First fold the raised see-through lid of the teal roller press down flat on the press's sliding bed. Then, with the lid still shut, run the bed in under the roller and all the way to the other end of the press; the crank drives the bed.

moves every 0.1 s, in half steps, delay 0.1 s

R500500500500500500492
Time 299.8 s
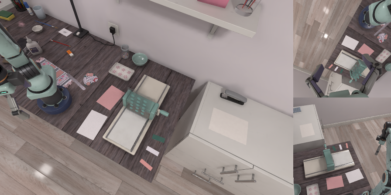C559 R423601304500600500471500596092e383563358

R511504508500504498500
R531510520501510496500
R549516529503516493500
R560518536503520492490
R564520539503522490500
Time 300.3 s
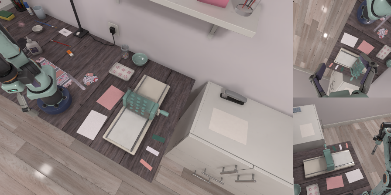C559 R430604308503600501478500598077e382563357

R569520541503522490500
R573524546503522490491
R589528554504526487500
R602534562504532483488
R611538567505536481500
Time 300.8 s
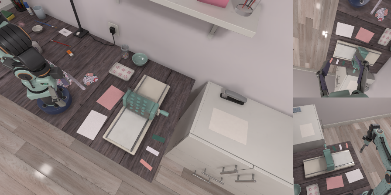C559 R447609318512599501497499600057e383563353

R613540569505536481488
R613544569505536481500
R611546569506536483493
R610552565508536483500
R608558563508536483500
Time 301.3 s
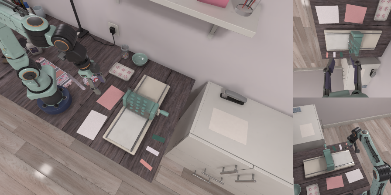C559 R473620334526596500527493596040e398564360

R606564559505536481500
R601570556506534483500
R594578547504528485500
R582586539503520490500
R565590527
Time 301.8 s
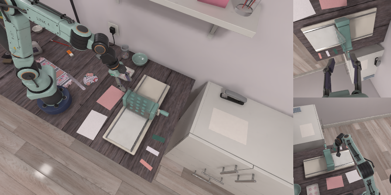C559 R491633344535593496545487588040e413570368

R547592517
R529586506
R515574494502500500491
R496548472508500497500
R481524452515500492486
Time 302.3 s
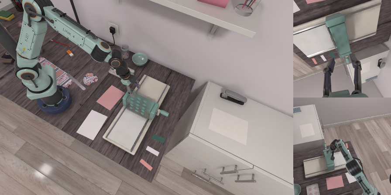C559 R497650344537593496546485588037e424576370

R468508436523500489500
R461508425528500484500
R455514416534500483500
R453522410538500480500
R453532410540500480500
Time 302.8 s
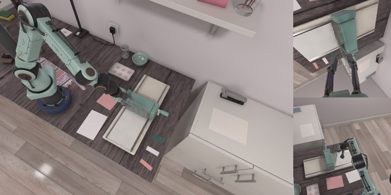C559 R489653328546587516543462582026e424576356

R451544412539500478497
R453558414539500478500
R454568418539500478500e513572355
R457578425540500480500e491582344
R462584433538500480500e469588345
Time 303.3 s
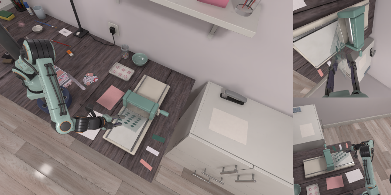C559 R479668309560569541534432565024e429588328

R467586442534500481500e459596358
R470586450530500484500e454600375
R474580461524502486500e451596398
R479572469521502489500e450586420
R482558476513502492500e455568440
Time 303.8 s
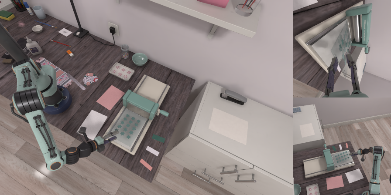C559 R474684300566553553526418550024e419609302

R485546482509500495500e461554457
R484534484e470536472
R483524482e473526480
R482512476e473516482
R484504474e476512485
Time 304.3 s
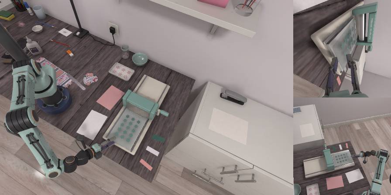C559 R470691296567550555524415547023e412617295

R489502481
R495500491
hold
hold
hold
R521478505507512505500
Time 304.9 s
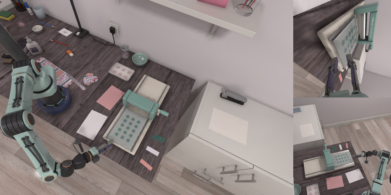C559 R469691294567550555524415547023e410618294

R542458512516524510500
R566446521522532515500
R575452530527536516540
R580458535527536516540
R580462537527538516540
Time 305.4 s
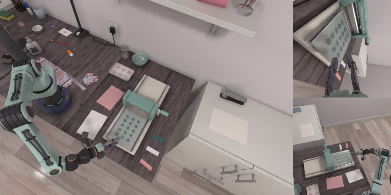C559 R480683297573549548539413530027e414609299

R580464535525538517540
R578464537525538517540
R576468537527536516523
R576468537526536514500
R576470535526538514500
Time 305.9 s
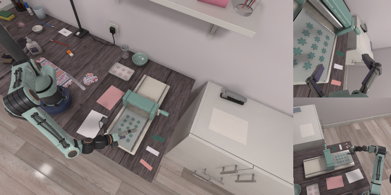C559 R498675306579550536555417497092e420601307

R574470538525538517500
R572472538525538517500
R570474538525538517500
R570476536525538517500
R570478536527538516500
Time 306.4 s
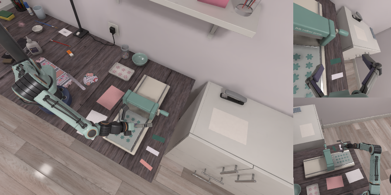C559 R512669314580554524559426469092e426596315

R570480536527536516500
R568484539527538516500
R568488539525538517500
R568490539525538517500
R572498534525538517500
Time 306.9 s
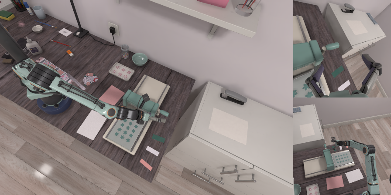C559 R527666322578561513555442440092e434597324

R571506532525538519500
R570526526525538519500
R567542519525536517500
R556560512524534515500
R543564504522532513500
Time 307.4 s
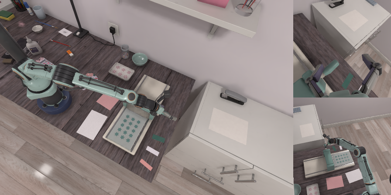C559 R543671328571570504540464416092e445610331

R516542486
R493514465506508501500
R476494447503496492500
R469492438502490484500
R466506430501486480500
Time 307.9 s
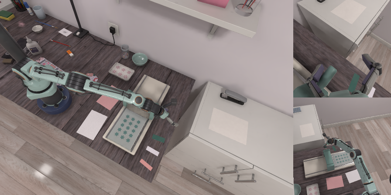C559 R544676322571570504534470411092e445614327

R465522428501484476500
R470546436502482475500
R477564451502480475500
R488580473502478475500
R499586496502478475500
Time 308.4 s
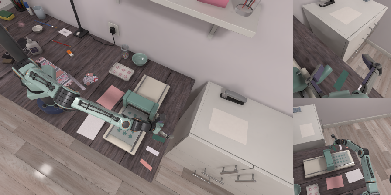C559 R538683310581557514539466415092e439624314

R513582520503480477500
R524572539505482479500
R530552556503484481500
R535534564504484483500
R536514568504486483500
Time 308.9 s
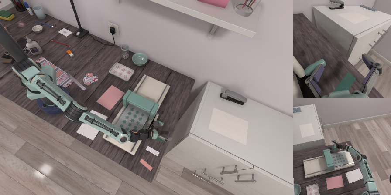C559 R542698315586543527545462419092e442647318

R536498566504488485500
R533482562504490485500
R533468558506490487500
R530456550506490487500
R524450539506492489500e512504527
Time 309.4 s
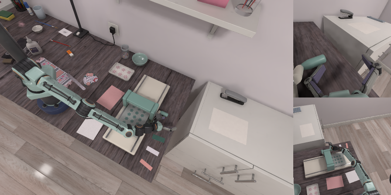C559 R549695330587532538549460423091e445657328

R516460526e507492509
R510476513503498495500e504490501
hold
hold
hold
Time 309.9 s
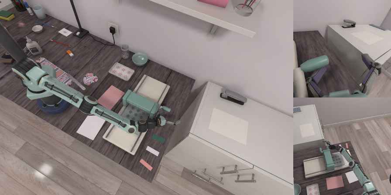C559 R551690333587529540549459423091e446656329

hold
R501492490492510503500
R494488473484518504500
R491484455477528507500
R492484443473532508500
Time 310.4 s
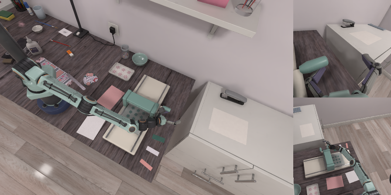C559 R551689331589532534545456423091e446645324

R499476450469532509500
R506468457467532509500
R512458474467532509500
R517452490467532509500
R518450512469532507500
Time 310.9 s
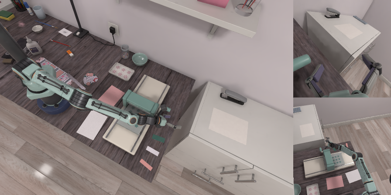C559 R552683321591541504530440426092e447628326

R516452528469532507500
R513458545468532505500
R508464553466532505500
R503474562466532505500
R497484565466532503500
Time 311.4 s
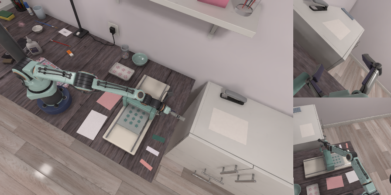C559 R554673329587542473516424436092e452621342

R489500564466530503500
R481514561466530503500
R473530548466532501500
R467542537466532501500
R467544521469528498500
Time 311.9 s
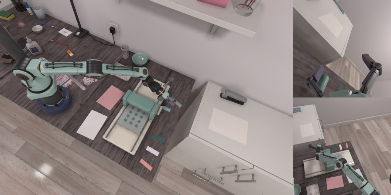C559 R551675342577532445505411455092e456633363

R473538512475522498500e487608566
R484530512479514497500e481598551
R481532497480516499500e479586539
R478530477475522498500
R474526457473528496500e493542481
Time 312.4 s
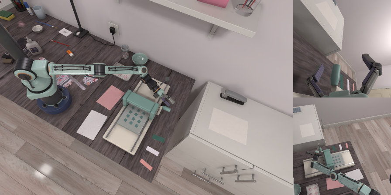C559 R547683345568520430498404471092e452653374

R476502459483526496500e506508455
R486472474496516499500e514474445
R498444486506502501500e520440428
R500428488514492500500e519422408
R494426473518484497500
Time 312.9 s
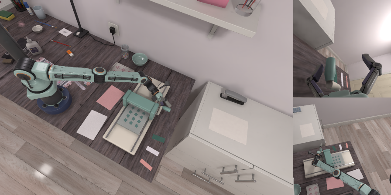C559 R544680339560514421495403478092e455648362

R485426456521480495500
R477438441523474493500
R474454433525468490500
R472476429525464490500
R472498429525464492500
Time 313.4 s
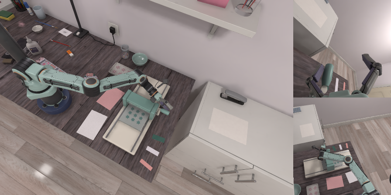C559 R540667329574523436495408461092e449631329

R472518429525464494500
R474532433525464494500
R477548437526464496500
R482562444526462496500
R488574457526462498500
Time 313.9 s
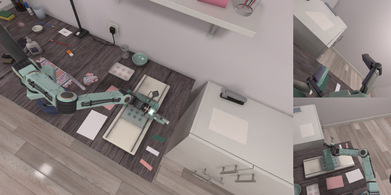C559 R535672315588529463504417444092e436623310

R496584470526462498500
R507586491528462500500
R517586508529464502500
R526574525527464506500
R534564538527464508500
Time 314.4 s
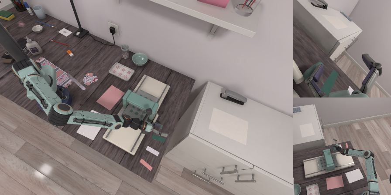C559 R536691312594534498523432430092e434635307

R539550547526464510500
R542538555526466510500
R543522558522468509500
R541508561517472508500
R539490559514476502500
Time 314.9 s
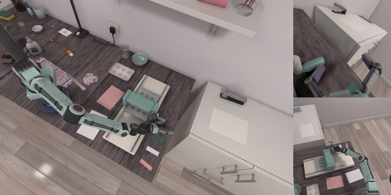C559 R545698323588538527545447428091e441649317

R537474557512480498500
R530460550513482492500
R524450543512486488500
R516460528508490489500
R510474515505496491500
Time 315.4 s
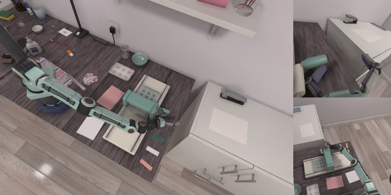C559 R551691332585532541552452430090e446654327

hold
hold
hold
R500488484490512503500
R493484463481522507500
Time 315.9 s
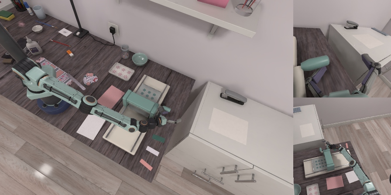C559 R552689333586530542551451430091e446654327

R488478443473532510500
R489476439471534510500
R497466450471534508500e496408488
R505456465469532509500
R508448489469532507500
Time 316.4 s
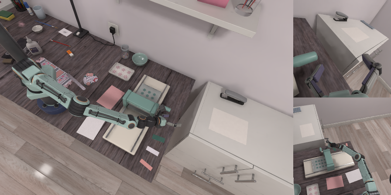C559 R550684323590541516539440430092e444633319

R510446513469532507500
R509450535468532505500
R507458549468532505500
R502466558468532503500
R499476563468532503500
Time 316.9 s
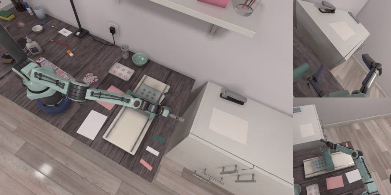C559 R552673328588544485526426438092e448620331

R495488565470532500500
R491500566470534500500
R484518559469534498500
R479532550469534498500
R474544532469534496500
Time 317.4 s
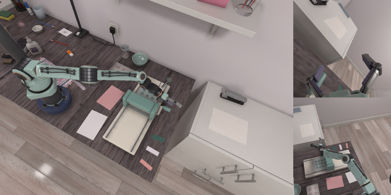C559 R550673342580536452511412454092e455625351

R474550516469532496500
R476548501471530496500
R479544495473528496500
R487534496477522493500e474618585
R488526486479522493500e474596556
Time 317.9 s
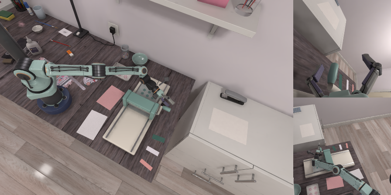C559 R546682344569522431501405470092e454648371

R487522469479522493500e485560508
R482506458485526496500e498522474
R487478469494518499500e511486462
R498448484504506499500e519448449
R502428488512494498500e523420424
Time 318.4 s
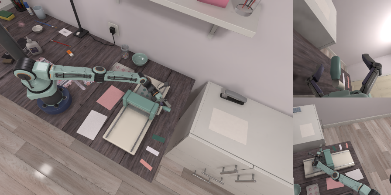C559 R543683339559513420494402480092e453652368

R497422476518486497500e518402388
R486422458523480495500e504392360
R477434441525474492500
R472452429525468490500
R469474424525464492500
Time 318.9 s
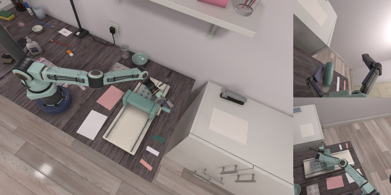C559 R542669332570521432495406466092e453631340

R469496424525462492500
R469516426527462494500
R472536429527462494500
R476552435528462496500
R482568444528462496500
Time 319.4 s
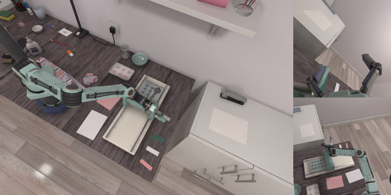C559 R536670317586528458502415447092e439619315

R490578457528462498500
R499586476528462500500
R509586495526462500500
R518578512527464502500
R519560517521470503500
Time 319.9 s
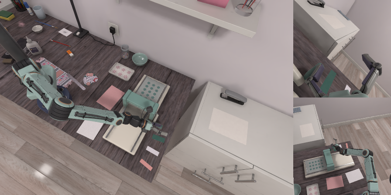C559 R536688311594533492519430432092e435630309

R512536514512482502500
R500508502
R488478484
R475446467
R464420461
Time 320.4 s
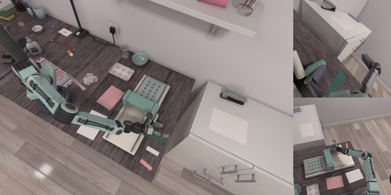C559 R535689310594534502526434430091e434631307

R454404464
R445394472
R439388481
R436386489
R435388499
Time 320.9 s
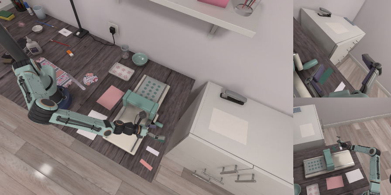C559 R524666304594534501525434430092e421610303

R434394507
R445414510
R465448507
hold
hold
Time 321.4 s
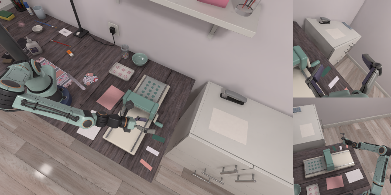C559 R513651305594534501525434430092e411594306

hold
hold
hold
hold
hold
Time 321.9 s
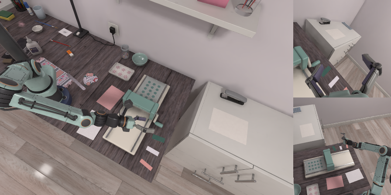C559 R513650305594534502525434430092e411594306

hold
hold
hold
hold
hold
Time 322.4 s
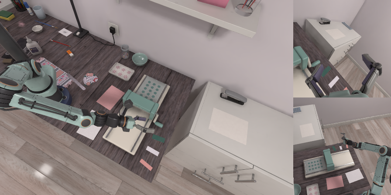C559 R513650305594534502525434430092e411594306

done
